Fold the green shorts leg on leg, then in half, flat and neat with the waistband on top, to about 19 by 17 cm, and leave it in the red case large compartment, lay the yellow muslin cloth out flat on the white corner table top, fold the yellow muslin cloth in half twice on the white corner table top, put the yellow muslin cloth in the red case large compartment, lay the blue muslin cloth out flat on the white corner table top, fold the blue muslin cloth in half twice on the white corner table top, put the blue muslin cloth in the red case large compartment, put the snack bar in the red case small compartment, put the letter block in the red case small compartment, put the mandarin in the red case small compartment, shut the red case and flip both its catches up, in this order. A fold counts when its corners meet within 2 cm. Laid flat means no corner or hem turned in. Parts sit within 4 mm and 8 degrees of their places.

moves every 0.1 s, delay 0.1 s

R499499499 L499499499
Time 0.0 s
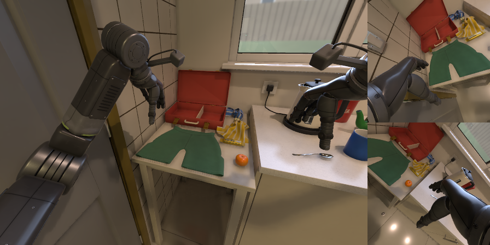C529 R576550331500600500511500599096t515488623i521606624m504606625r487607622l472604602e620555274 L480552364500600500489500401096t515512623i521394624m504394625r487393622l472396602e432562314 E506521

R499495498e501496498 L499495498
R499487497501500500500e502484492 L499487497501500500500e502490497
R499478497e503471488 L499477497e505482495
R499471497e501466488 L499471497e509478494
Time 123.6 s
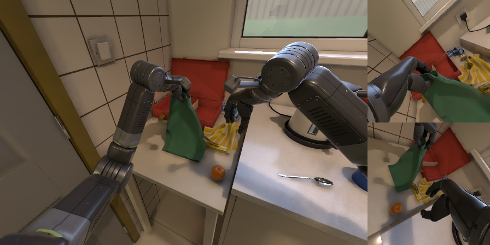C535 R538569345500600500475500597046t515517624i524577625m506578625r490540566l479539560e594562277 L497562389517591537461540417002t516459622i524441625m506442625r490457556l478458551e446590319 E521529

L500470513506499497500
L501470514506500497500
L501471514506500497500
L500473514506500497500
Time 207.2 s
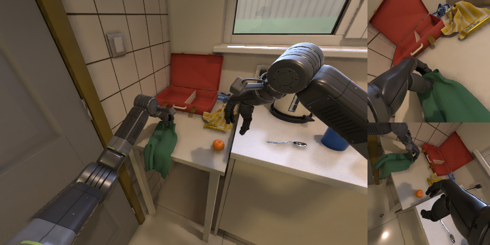C535 R541569351500600500470500595046t515517624i524577625m506578625r490540566l479539560e601557282 L479612412504599510462511408000t516459623i524444625m505445624r490457556l478458551e436594320 E517529

B551495500
B548496500
B539497500
B530498500
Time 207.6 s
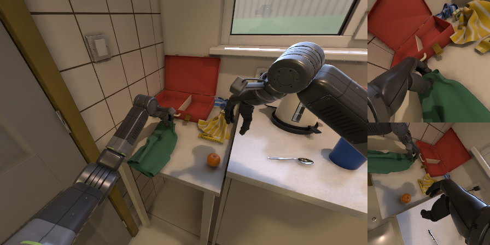C535 R539573347500600500470500595046t515517624i524577625m506578625r490540566l479539560e599561279 L478616409504599510461511408000t516459623i524444625m505445624r490457556l478458551e434598316 E517529

B519498500
hold
hold
hold
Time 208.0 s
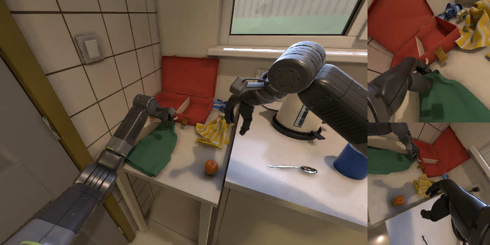C535 R537570342500600500469500595046t515517624i524577625m506578625r490540566l479539560e598560275 L475614404504599510462511408000t516459623i524444625m505445624r490457556l478458551e432597312 E517529

hold
hold
hold
hold
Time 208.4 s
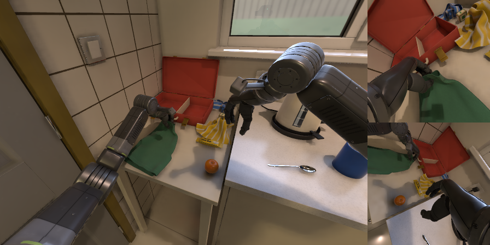C535 R541568344500600500470500595046t515517624i524577625m506578625r490540566l479539560e602557276 L480612406504599510462511408000t516459623i524444625m505445624r490457556l478458551e437594313 E517529

hold
hold
hold
hold
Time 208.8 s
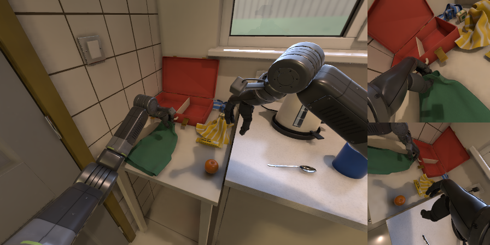C535 R541568344500600500470500595046t515517624i524577625m506578625r490540566l479539560e602557276 L479611405504599510462511408000t516459623i524444625m505445624r490457556l478458551e436594313 E517529

L500494498500501500500
L499489495500502500500
L496483493500503500500
L495481491500503500500
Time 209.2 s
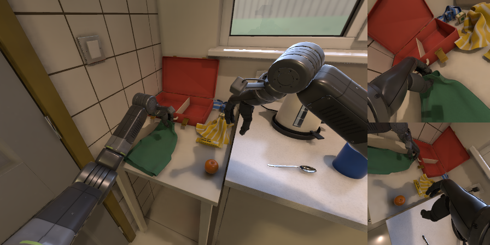C535 R541568344500600500470500595046t515517624i524577625m506578625r490540566l479539560e602557276 L479608404504599510460511409000t516459623i524444625m505445624r490457556l478458551e435594313 E517529

L493479489499504500500
L492479487499504501500
L492479484498503501500
L491480483498503501500
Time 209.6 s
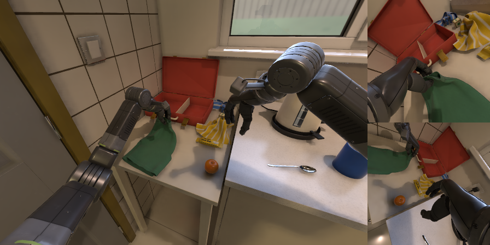C535 R541568344500600500470500595046t515517624i524577625m506578625r490540566l479539560e602557276 L476600399504600508455509411000t516459623i524444625m505445624r490457556l478458551e431592313 E517529

L490483481498503501500
L489485481498503501500
L489487480498503501500
L488488479498503501500
